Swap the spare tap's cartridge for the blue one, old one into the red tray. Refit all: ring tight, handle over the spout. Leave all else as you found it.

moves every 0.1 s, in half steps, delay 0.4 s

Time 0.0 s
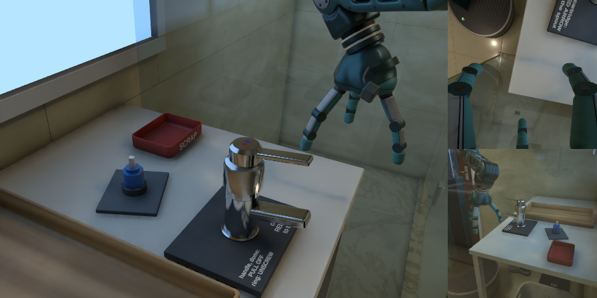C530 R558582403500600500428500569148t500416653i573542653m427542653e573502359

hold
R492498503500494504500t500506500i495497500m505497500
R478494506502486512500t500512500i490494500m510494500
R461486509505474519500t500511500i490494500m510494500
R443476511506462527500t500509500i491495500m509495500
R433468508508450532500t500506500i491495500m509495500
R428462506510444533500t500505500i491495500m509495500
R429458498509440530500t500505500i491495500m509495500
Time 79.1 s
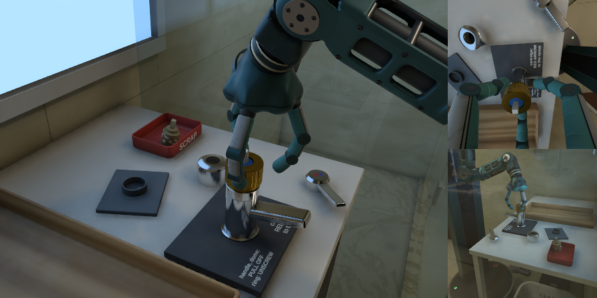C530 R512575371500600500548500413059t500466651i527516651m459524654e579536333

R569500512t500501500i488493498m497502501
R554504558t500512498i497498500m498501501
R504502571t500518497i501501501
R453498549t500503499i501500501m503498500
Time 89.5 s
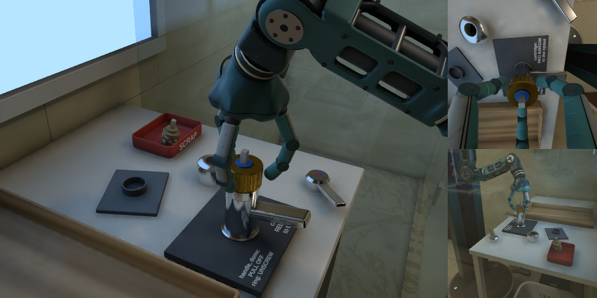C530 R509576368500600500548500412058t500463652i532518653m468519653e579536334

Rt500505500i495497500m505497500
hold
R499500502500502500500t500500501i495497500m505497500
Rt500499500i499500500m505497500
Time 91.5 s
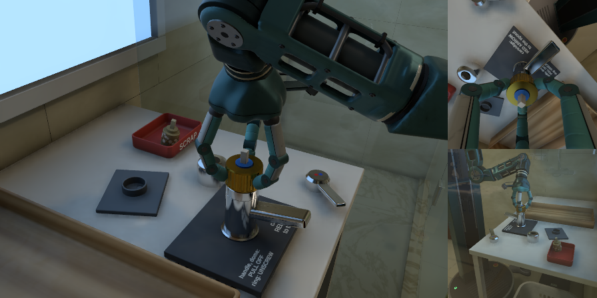C530 R509576368499600500470500405044t500468651i527516652m476514651e566536337

Rt500524490i470483484m530483484
Rt500499500i499500500m501500500
Ri501500500m500500501
Rt500499500i501501500m499500500
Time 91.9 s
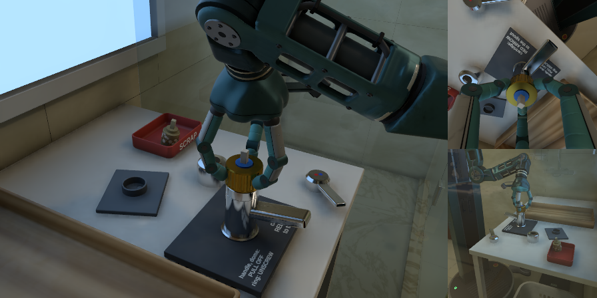C530 R509576367499600500465500406044t500468651i526515652m475515652e566536337

Rt500499500i501501500
Rt500498500i502501500m500500499
Rt500490500i509505500m492505499
Rt500489500i510506500m488507499
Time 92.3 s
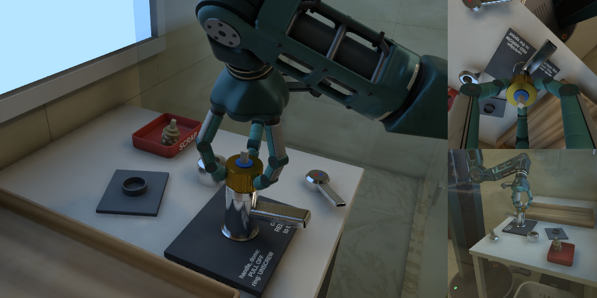C530 R510576367499600500465500406048t500466652i527516652m472516653e566536337

Rt500493501
Rm495503500
Rm500500501
hold
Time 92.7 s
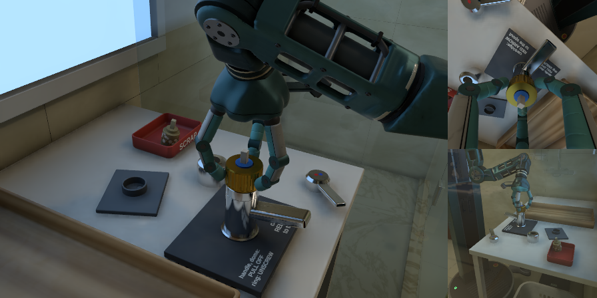C530 R510576367500600500464500407054t500463652i530517652m470517652e566536337

hold
hold
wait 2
R500490500500494500500
R500474500500484500500
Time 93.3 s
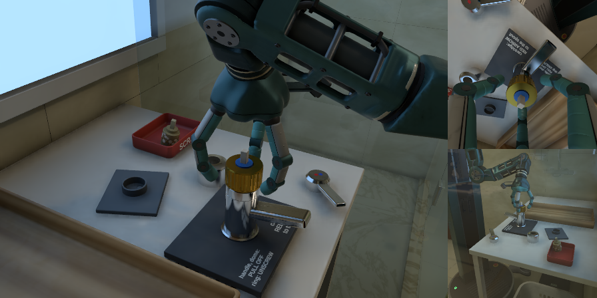C530 R510576367500600500464500407072t500456653i538522652m462522653e566536337

R500460500500474500500
R500448500500468500500
R499444506500466500500
R496448515500466500500
R490464535500470500500
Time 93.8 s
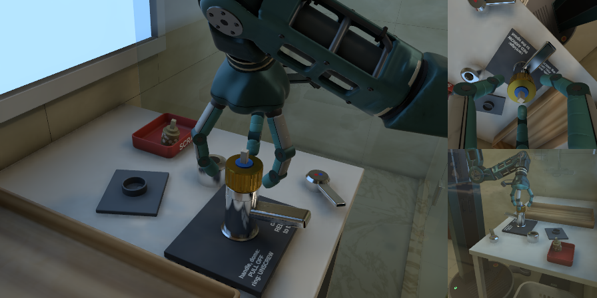C530 R510573367500600500471500404072t500456653i538522652m462522653e566536337

R483484560500478500500
R479506580500478500500
R475524589500474500500
R474538591500468500500
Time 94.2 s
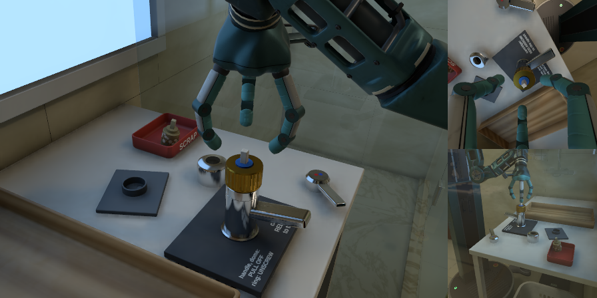C530 R509561370499600500496500400072t500456653i538522652m462522653e565536337

R476548586502464501500
R479554574502464501500
R483562560502464501500
R485568546501464503500
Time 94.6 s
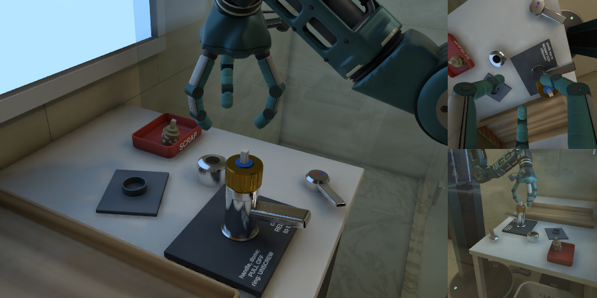C530 R504564387500600499514499401072t500456653i538522652m462522653e560535342

R490576533501464503500
R494570519501468503500
R497556507502476501500
R500536500502486501500
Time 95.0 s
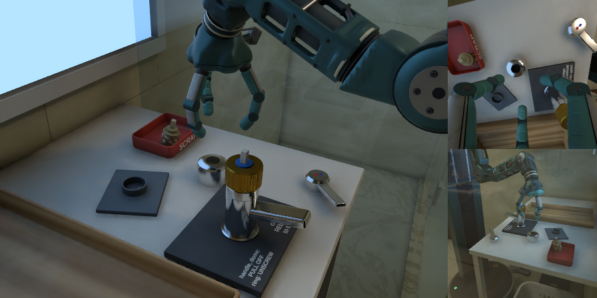C530 R500576402501600499540499408072t500456653i538522652m462522653e557534347

R501516498
R501504498
hold
hold
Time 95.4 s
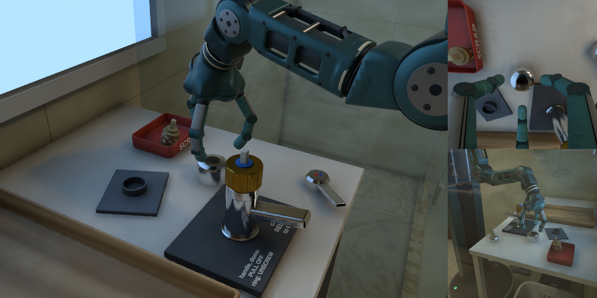C530 R498589406500600500558500419072t500456653i538522652m462522653e558534348

hold
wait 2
R498500499
hold
R499500502
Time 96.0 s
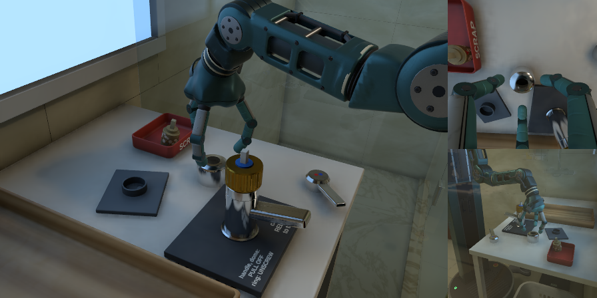C530 R499590406500600500559500419072t500456653i538522652m462522653e559534348

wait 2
R500514500
R500528500
R500542500
R500548500
R500542500
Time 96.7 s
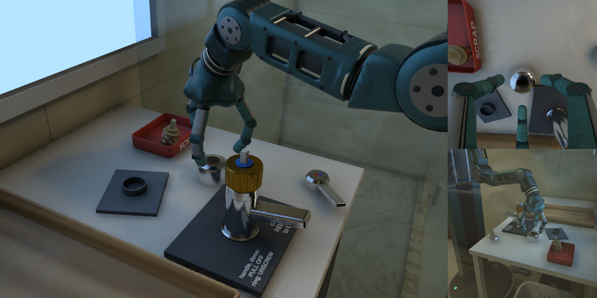C530 R498590406500600500559500419072t500456653i538522652m462522653e559534348

R500528500
R502514501
hold
R501500498
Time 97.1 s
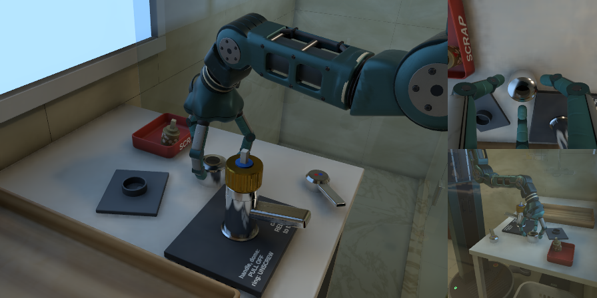C530 R498598406500600500559500419072t500456653i538522652m462522653e558534348

hold
Rt500503500i498499500m503498500
Rt500506500i496498500m505497500
hold
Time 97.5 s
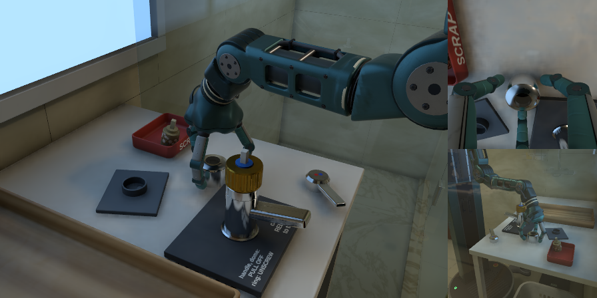C530 R498602406500600500559500419072t500456653i538522652m462522653e558534348

Rt500506500i496498500m505497500
Rt500506500i496498500m505497500
Rt500506500i496498500m505497500
Rt500506500i496498500m505497500
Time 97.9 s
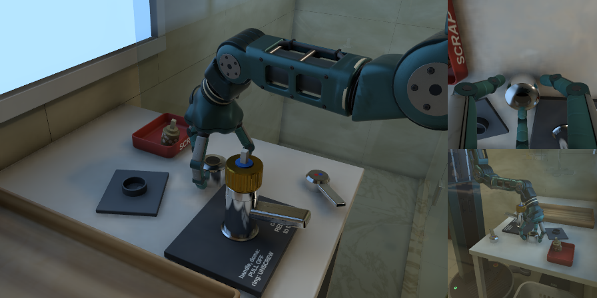C530 R498602406500600500559500419068t500458653i537521652m464521653e558534348

Rt500501499i499500500m501499499
Rt500518493i478487491m523487490
Rt500535483i459476475m542476473
R500498500t500545471i449470457m551470455
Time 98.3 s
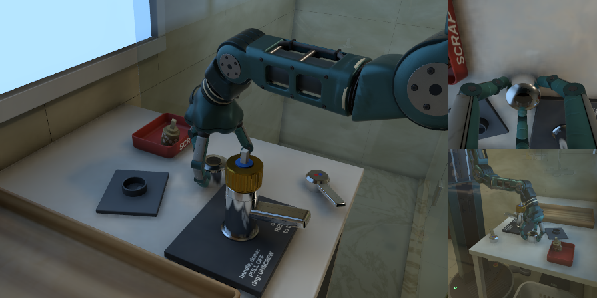C530 R498602406500600500559500419056t500465653i533519652m469518653e558534348

R500480500t500544472i449471458m550471456
R500458500t500543473m550471457
R500430500
R502408494
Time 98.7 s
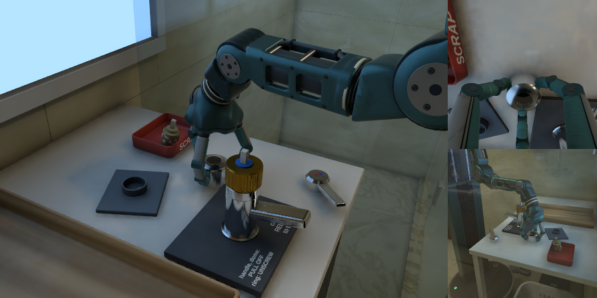C530 R499602406500600500559500419051t500468652i531518652m471517652e558534348

R506398481
R510398465
R515410444
R521424426
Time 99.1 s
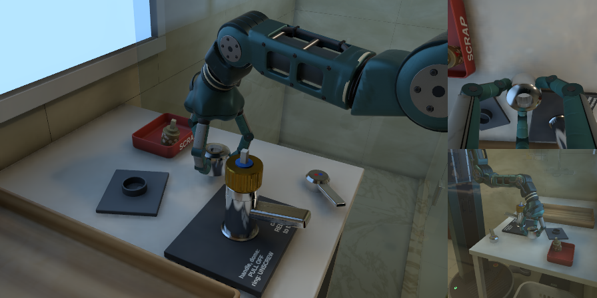C530 R499593406500600500559500419050t500469651i531518652m472516652e559534348

R526440413
R529452406
R529468402
R527480407
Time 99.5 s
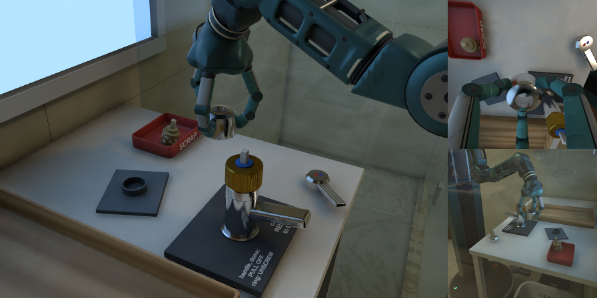C530 R501572398499600501559501419050t500469651i531518652m472516652e561535345

R522490429
R514498452
R506502476
R501500492
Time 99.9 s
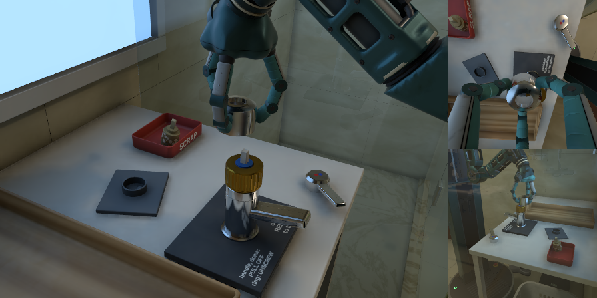C530 R507561379499600501559501419050t500469651i531518652m472516652e569536338

hold
hold
hold
R498514499
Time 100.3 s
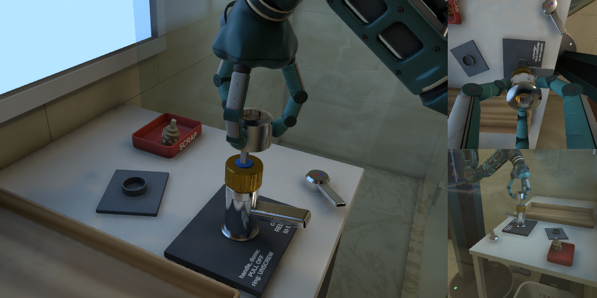C530 R510560368499600501559501419050t500469651i531518652m472516652e574536335

R496528498t500542474i449471458m550472458
R498532499m550472458
R497530501m550473458
R497526501m550473458
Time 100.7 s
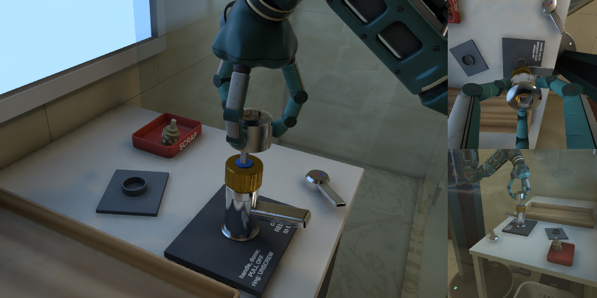C530 R510560368500600500559500419050t500469651i531518652m472516652e574536335

R500522500m550473458
R500520500m550473458
R500518500m550473458
Rm551473458
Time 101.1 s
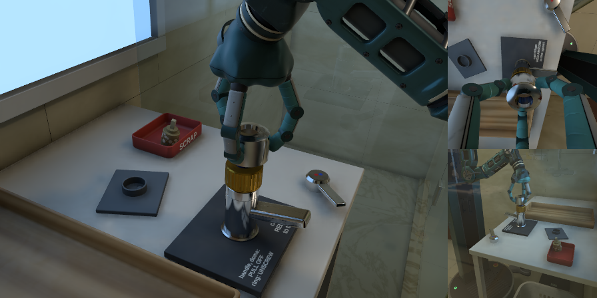C530 R509566368500600500559500419050t500469651i531518652m472516652e577536334

R500514500m551473458
Rm551473458
Rm551473458
Rt500541475m551473457
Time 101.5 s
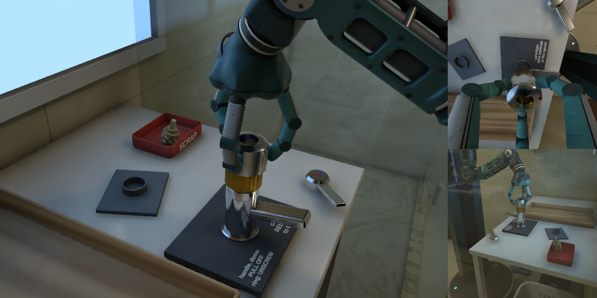C530 R509569368499600501559501419049t500469651i531518651m472516651e578536334

R500506500i449471457m551473457
R500500500m551473457
R499494502t500542475m551473458
R500490500m551473458
R500490500m551473458
